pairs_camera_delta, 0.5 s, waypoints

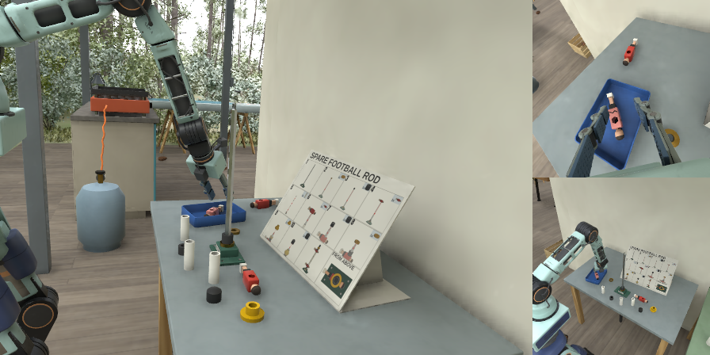R -148 57 1286, 17 65 74, 92 15 -35, 56. Base. Camera 453, 7 -97 -23

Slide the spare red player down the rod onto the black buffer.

position x=+100 y=-27 z=+56 rotation rx=-1.4 ry=+18.4 rz=+4.3 | base forward=+0 left=+0 turn_left=+0.0
